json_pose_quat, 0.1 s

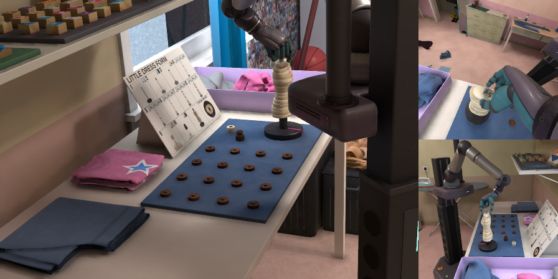R 576 -49 274, 26 -32 -91, -78 -63 0, 22, tips 14 20 124, 15 70 126, 6 44 66, -10 41 58, -22 41 53. Base. Camera -1131 863 783, 87 -33 -37, -38 -92 -7
{"arm": {"position": [0.576, -0.049, 0.274], "rotation": [0.091, 0.882, -0.421, 0.189], "gripper": 0.022, "thumb": [0.014, 0.020, 0.124], "index": [0.015, 0.070, 0.126], "middle": [0.006, 0.044, 0.066], "ring": [-0.010, 0.041, 0.058], "little": [-0.022, 0.041, 0.053]}, "base": [0.000, 0.000, 0.000]}

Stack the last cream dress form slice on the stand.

{"arm": {"position": [0.570, -0.027, 0.307], "rotation": [0.084, 0.898, -0.386, 0.192], "gripper": 0.030, "thumb": [0.014, 0.016, 0.124], "index": [0.015, 0.077, 0.126], "middle": [0.006, 0.045, 0.069], "ring": [-0.010, 0.041, 0.060], "little": [-0.022, 0.040, 0.057]}}
